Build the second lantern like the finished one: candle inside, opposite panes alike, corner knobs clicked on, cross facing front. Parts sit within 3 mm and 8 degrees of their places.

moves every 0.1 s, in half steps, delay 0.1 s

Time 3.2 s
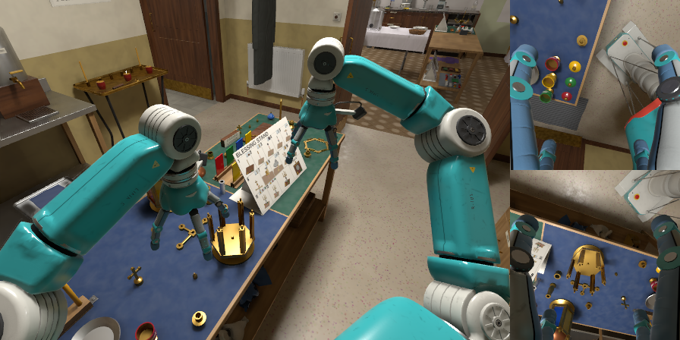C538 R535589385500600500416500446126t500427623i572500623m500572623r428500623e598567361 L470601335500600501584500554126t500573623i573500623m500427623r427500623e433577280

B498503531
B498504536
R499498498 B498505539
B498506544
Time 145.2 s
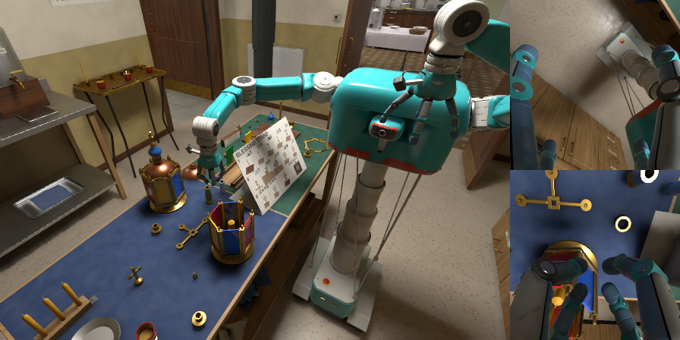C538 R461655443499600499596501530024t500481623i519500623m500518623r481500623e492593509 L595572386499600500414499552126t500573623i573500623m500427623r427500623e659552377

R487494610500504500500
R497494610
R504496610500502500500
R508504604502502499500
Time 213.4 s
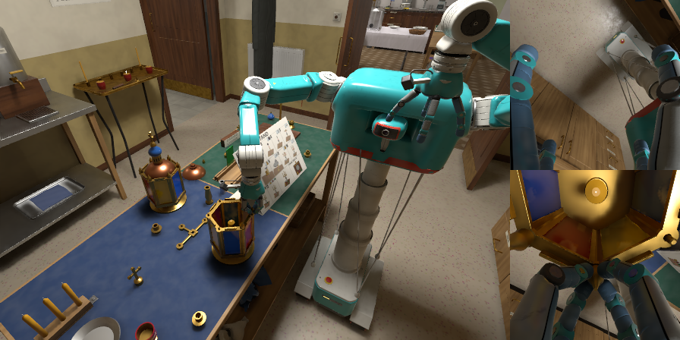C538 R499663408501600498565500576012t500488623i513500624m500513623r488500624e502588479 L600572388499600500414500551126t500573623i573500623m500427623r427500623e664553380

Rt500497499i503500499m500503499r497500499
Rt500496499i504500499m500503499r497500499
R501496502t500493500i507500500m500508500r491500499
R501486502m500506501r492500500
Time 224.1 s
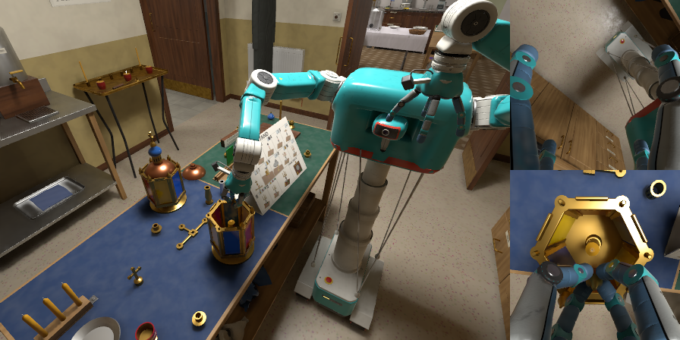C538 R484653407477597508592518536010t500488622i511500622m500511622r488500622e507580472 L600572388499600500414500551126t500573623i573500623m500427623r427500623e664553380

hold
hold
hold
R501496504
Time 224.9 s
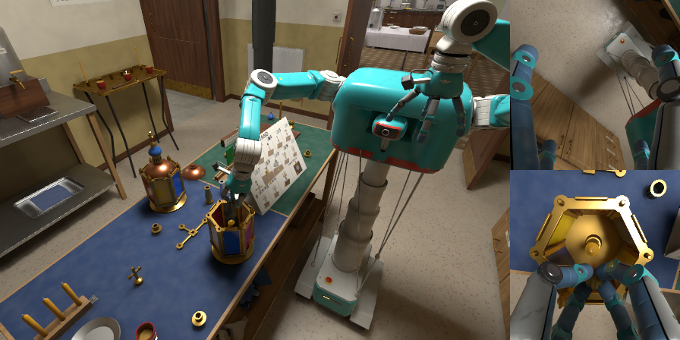C538 R485653407477597508592518536010t500488622i511500622m500511622r488500622e507580472 L600572388499600500414500551126t500573623i573500623m500427623r427500623e664553380

B517500499
B532500498
B540500497
B541500496
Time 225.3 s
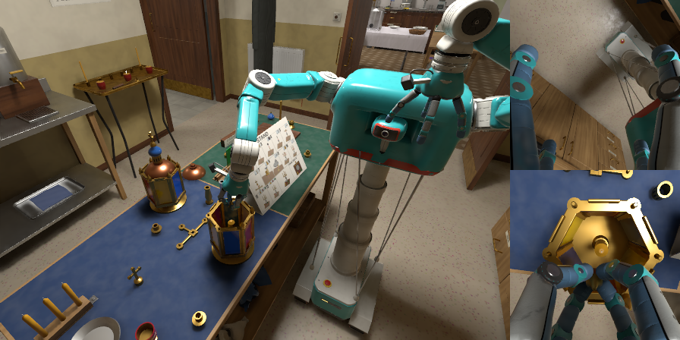C538 R480653399477597508592519536010t500488622i511500622m500511622r488500622e501580462 L596572380499600499414500551126t500573623i573500623m500427623r427500623e658553369

B534500496
B519499499
hold
Ri476500483r522500486
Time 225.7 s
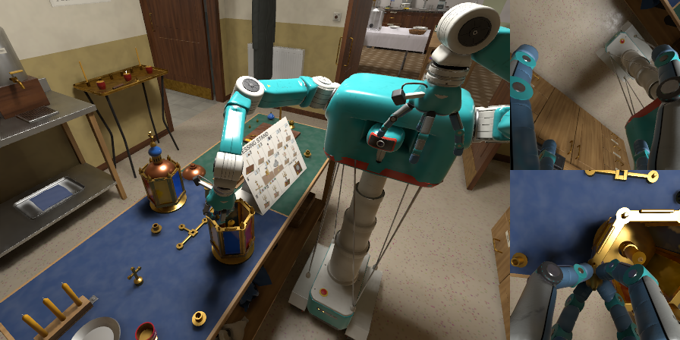C538 R473653391478597509592518535010t500488622i511500622m500511622r488500622e496580456 L588572370499600500414500552126t500573623i573500623m500427623r427500623e652553361

hold
hold
hold
hold
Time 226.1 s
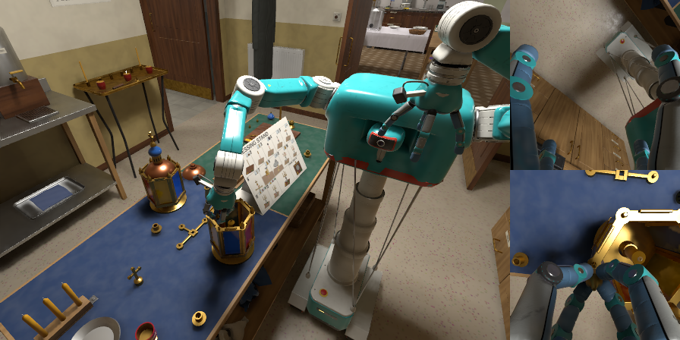C538 R473653390478597508592518535010t500488622i511500622m500511622r488500622e496580455 L588572369499600500414500552126t500573623i573500623m500427623r427500623e652553361

hold
hold
hold
R499514498501500497500 B500500500
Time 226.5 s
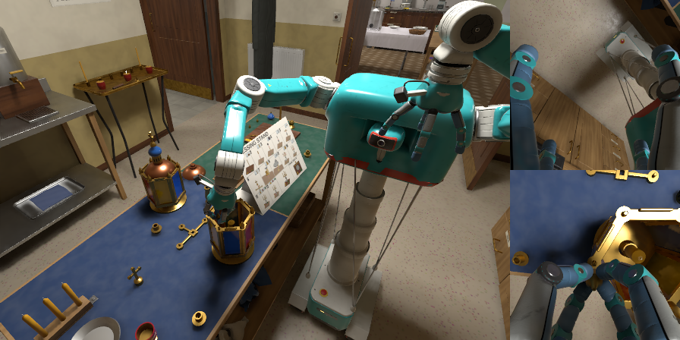C538 R473653390477597508592518535010t500488622i511500622m500511622r488500622e496580455 L589572370499600499414500551126t500573623i573500623m500427623r427500623e652553361

R500526500500500494500
R500530500
R498526501499500498500
R501516502
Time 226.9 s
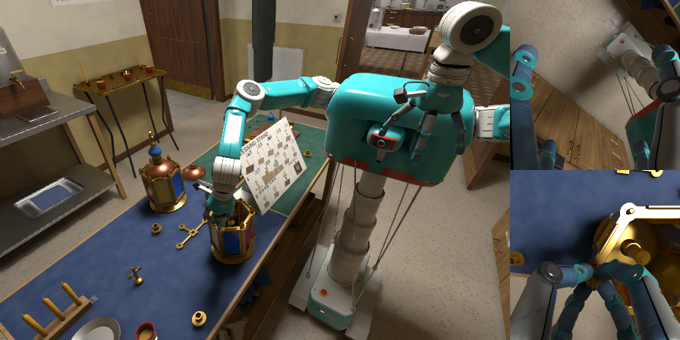C538 R473658390480598508592516535010t500488622i511500622m500511622r488500622e496583454 L589572370499600500414500551126t500573623i573500623m500427623r427500623e652553361

hold
hold
hold
R501498502
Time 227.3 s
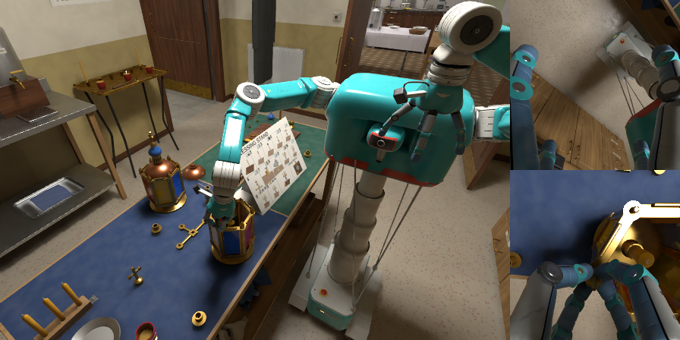C538 R473660390481598508592515535010t500488622i511500622m500511622r488500622e496585453 L589572370499600500414500551126t500573623i573500623m500427623r427500623e652553361

R501502502
R501504504
R501504504
R501504502
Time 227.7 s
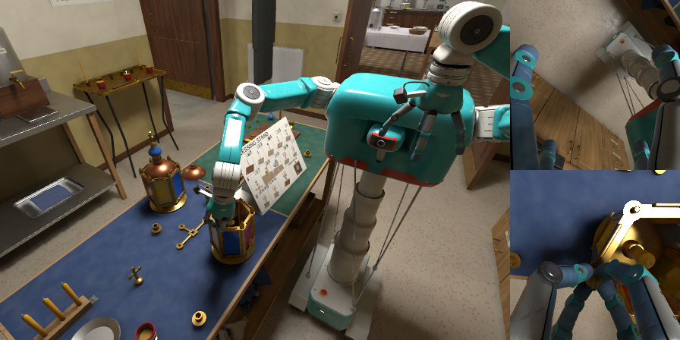C538 R473661390481598508592515535010t500488622i511500622m500511622r488500622e496585453 L589572370499600500414500551126t500573623i573500623m500427623r427500623e652553361

R501506502
R501506502
R501508502
hold
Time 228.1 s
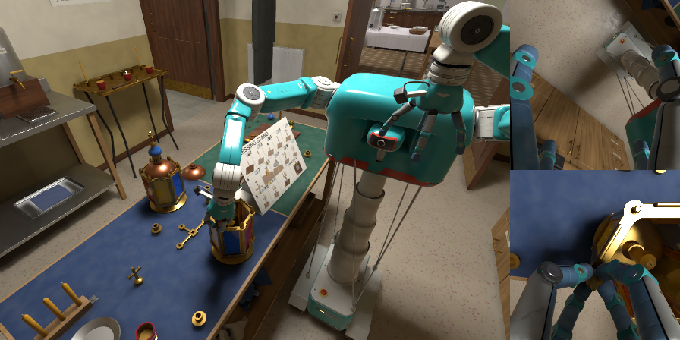C538 R473662390480598508592516535010t500488622i511500622m500511622r488500622e496586453 L589572370499600500414499551126t500573623i573500623m500427623r427500623e652553361

R501508502
hold
R501508502
hold
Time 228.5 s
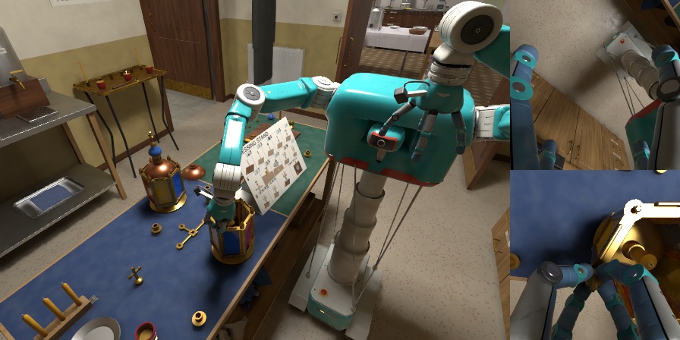C538 R473663390480598508592516535010t500488622i511500622m500511622r488500622e496587453 L589572370499600500414499551126t500573623i573500623m500427623r427500623e652553361

hold
hold
hold
R502494499
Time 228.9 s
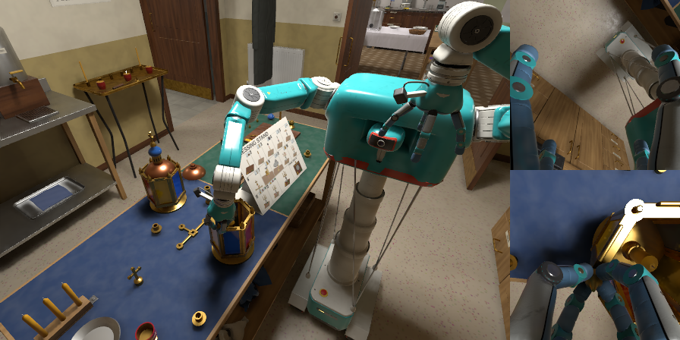C538 R473664390481598509592515535010t500488622i511500622m500511622r488500622e496587453 L589572370499600500414500551126t500573623i573500623m500427623r427500623e652553361

R501494497
hold
hold
hold
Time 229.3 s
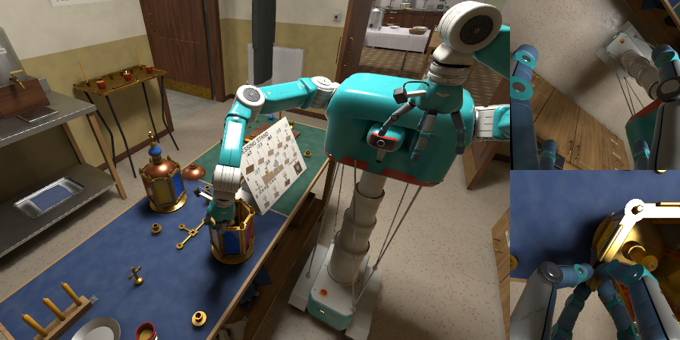C538 R473664390481598509593515535010t500488622i511500622m500511622r488500622e496587453 L589572370499600500414500551126t500573623i573500623m500427623r427500623e652553361

Rt500511494i481499488m501482490r518499490
Rt500504498i493500496m500494497r506500497
Rt500499500i501500500m500501500r499500500
Rt500498500i502500500m500502500r498500500
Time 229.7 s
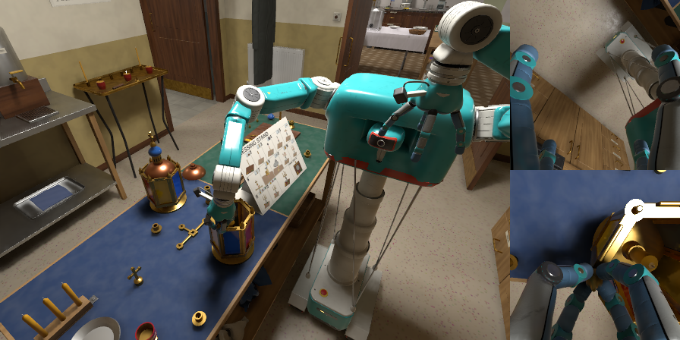C538 R473664390481598509592515535011t500488622i512500622m500512623r487500623e496587453 L589572370499600500414500551126t500573623i573500623m500427623r427500623e652553361

R502496499t500497500i502500500m500503500r497500500
Rt500496500i503500500m500503500r496500500
Rt500493500i508500500m500507500r494500500
Rt500495501i508500500r494500500
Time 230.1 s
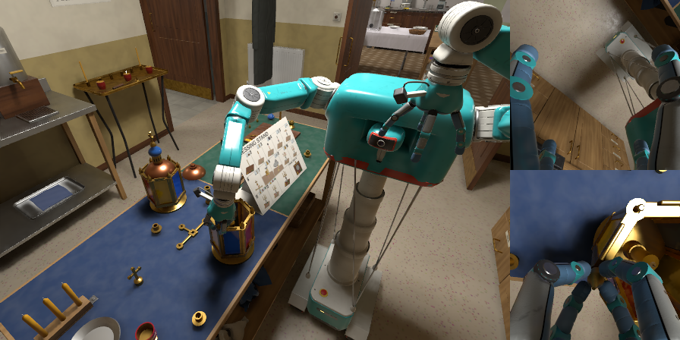C538 R473664390481598508592515535019t500484622i515500623m500516623r484500623e496587453 L589572370499600500414500551126t500573623i573500623m500427623r427500623e652553361

Rt500496501i505500500
hold
hold
R501496502498500494500
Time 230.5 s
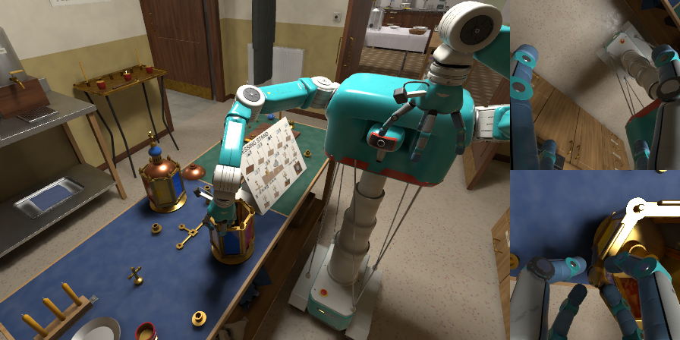C538 R473664390481598508592515535029t500479623i521500623m500521623r479500623e496587453 L589572370499600500414500551126t500573623i573500623m500427623r427500623e652553361

R501496502496500491500
R499496503493502488500
R499496503492502486500
R499494503492500486500
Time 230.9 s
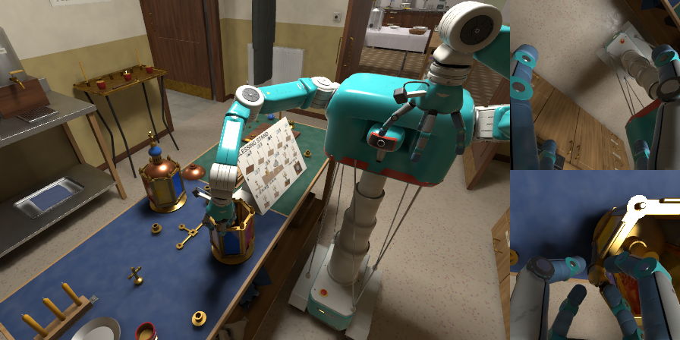C538 R473663390488599505594510534029t500479623i521500623m500521623r479500623e495588455 L589572370499600500414500551126t500573623i573500623m500427623r427500623e652553361

R499494503492500486500
R500496500495500487500
R501496502496500489500
hold
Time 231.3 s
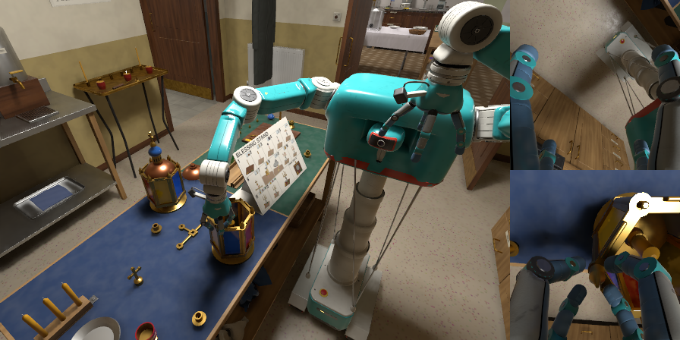C538 R473663389497600501594502533029t500479623i521500623m500521623r479500623e494589456 L589572370499600500414500551126t500573623i573500623m500427623r427500623e652553361

R501496502
hold
hold
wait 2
R501498502
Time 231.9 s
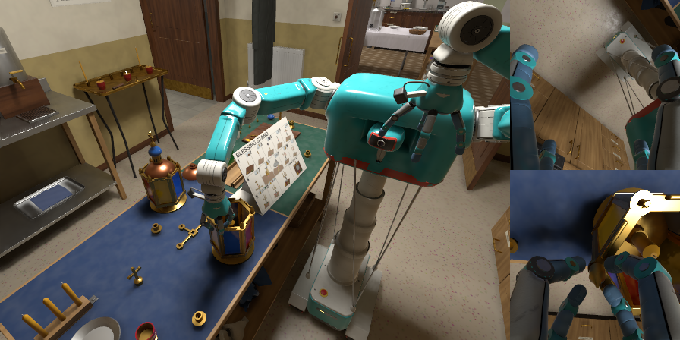C538 R473663389500600500594500534030t500479623i521500623m500521623r479500623e494589456 L589572370499600500414500551126t500573623i573500623m500427623r427500623e652553361

R501498504
hold
R499498503
hold
hold
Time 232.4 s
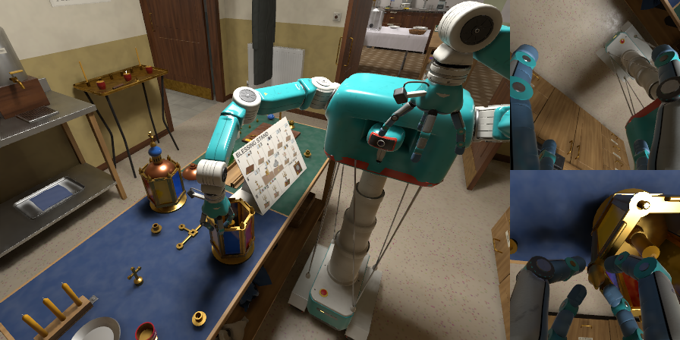C538 R473663390500600500594500533030t500479623i521500623m500521623r479500623e494590457 L589572370499600500414500551126t500573623i573500623m500427623r427500623e652553361

Rt500505500i496500500m500495500r504500500
hold
R501496504t500505500i496500500
Rt500505500i496500500m500495500r504500500
Rt500505500i496500500m500495500r504500500
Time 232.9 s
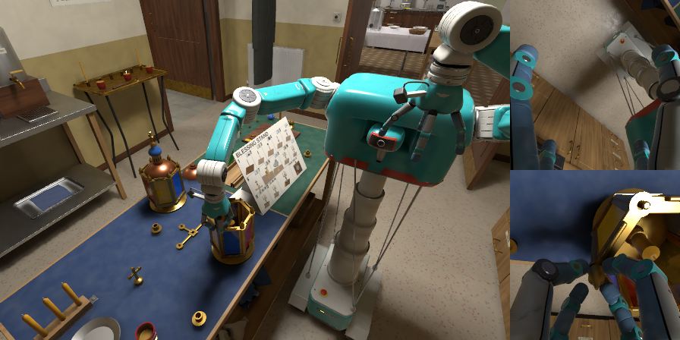C538 R473663390500600500594500534021t500483623i518500623m500517623r482500623e494590457 L589572370499600500414500551126t500573623i573500623m500427623r427500623e652553361

Rt500505500i496500500m500495500
Rt500505500i495500500m500495500r504500500
Rt500500499i495500500m500500499r504500500
Rt500499499i500500499m500500499r504500500
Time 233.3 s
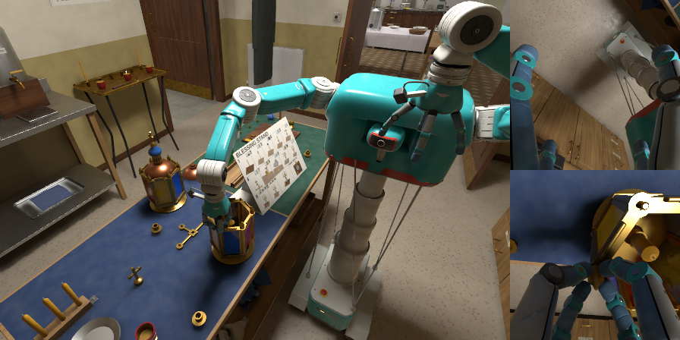C538 R473663390500600500594500534013t500488624i514500623m500514624r486500623e494589457 L589572370499600500414500551126t500573623i573500623m500427623r427500623e652553361

Ri501500499r502500500
Rt500509497i489500495m500488495r508500496
Rt500515493i481500490m500480490r516500490
Rt500515493i480500489m500479489r517500489
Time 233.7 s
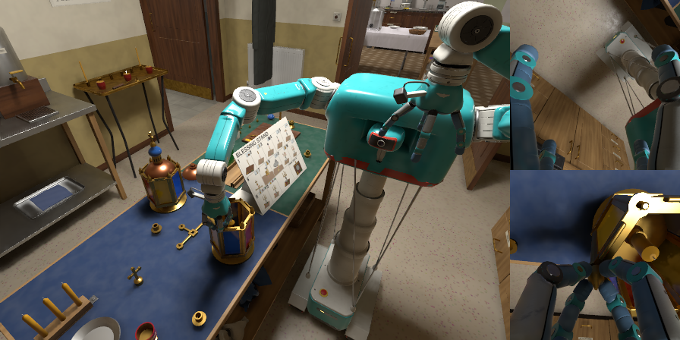C538 R473663390500600500594500534013t500487623i514500623m500514623r488500623e494589457 L589572370499600500414500551126t500573623i573500623m500427623r427500623e652553361

hold
hold
hold
R501498502r516500491
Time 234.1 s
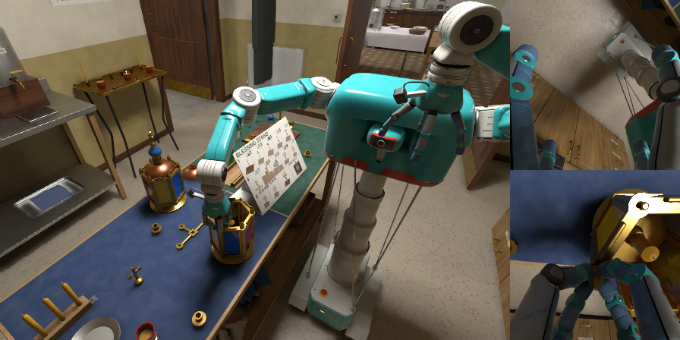C538 R473663390500600500594500534010t500489623i513500623m500512623r489500622e494589457 L589572370499600500414500551126t500573623i573500623m500427623r427500623e652553361

R501504502
R501510502
R501514502t500514492i480500489m500479488r517500490
R501518502t500516490i478500486m500477485r519500488
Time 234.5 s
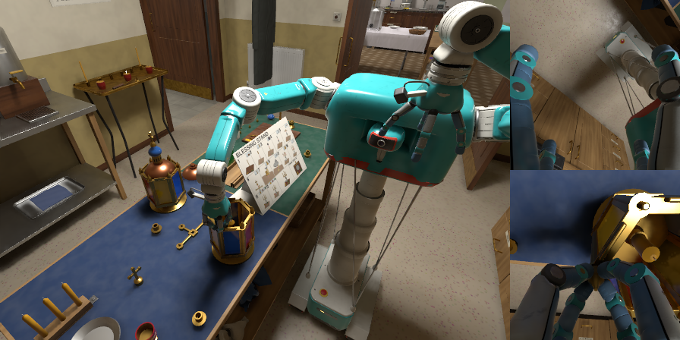C538 R473663390500600500594501533010t500489623i512500623m500512623r489500622e494590457 L589572370499600500414499551126t500573623i573500623m500427623r427500623e652553361

R501518502t500518489i476500485m500475483r521500486
Ri475500484m500474483r522500486
R503508501t500518489
R503502501
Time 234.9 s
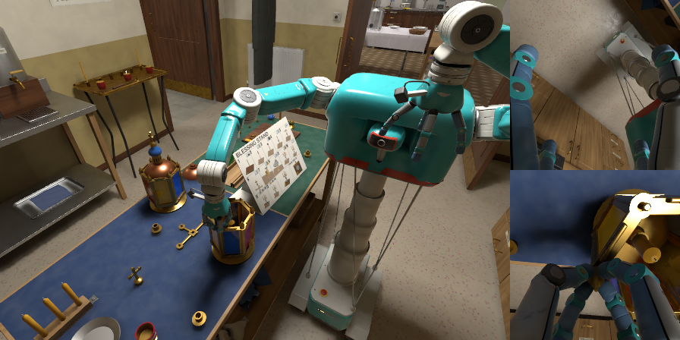C538 R473664390499600499594501533010t500489623i512500622m500512623r489500622e494590457 L589572370499600500414499551126t500573623i573500623m500427623r427500623e652553361

R503498501
R503494501
R503494501
R503492501t500514492i482500490m499481489r515500492
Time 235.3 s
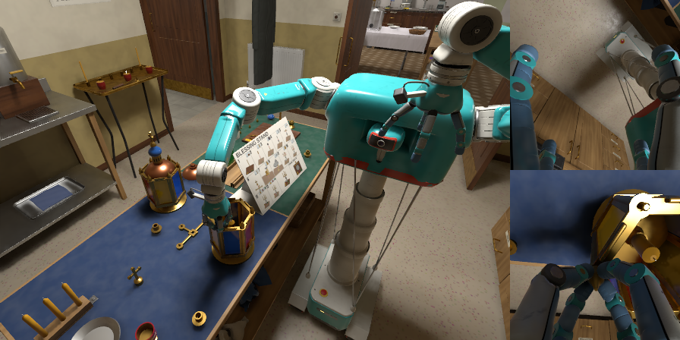C538 R473664390500600500594500534010t500489623i512500623m500512623r489500622e494590457 L589572370499600500414500551126t500573623i573500623m500427623r427500623e652553361

Rm499481489
Rm499480488
Rm499480488
hold
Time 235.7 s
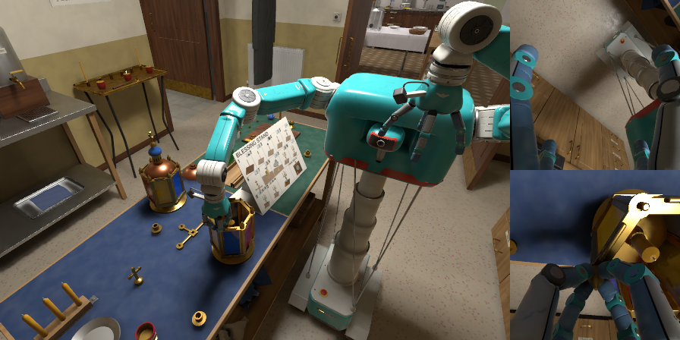C538 R473663390500600500594500534010t500489623i513500623m500512623r489500623e494590457 L589572370499600500414500551126t500573623i573500623m500427623r427500623e652553361

Rt500511494i486500492m499485492r511500494
Rt500504498i495500498m500495498r504500498
R503494501t500499500i501500500m500501500r499500500
Rt500498500i502500500m500502500r498500500
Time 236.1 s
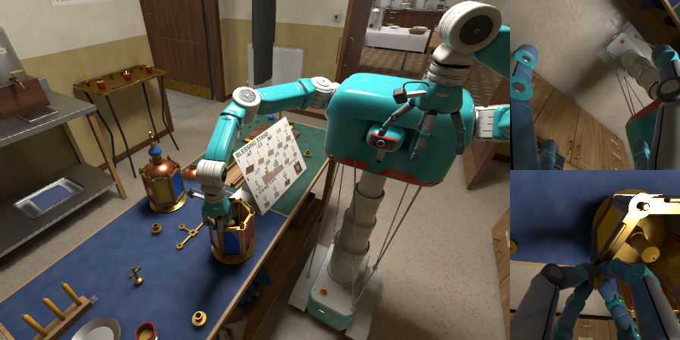C538 R473663390500600500594500534012t500488624i513500623m500513624r488500623e494590457 L589572370499600500414500551126t500573623i573500623m500427623r427500623e652553361

R501496502t500497500i503500500m500503500r497500500
Rt500496499i503500499m500504499r496500499
R501496502t500492499i507500499m500507499r493500500
R501488502i506500500m500506500r493500501
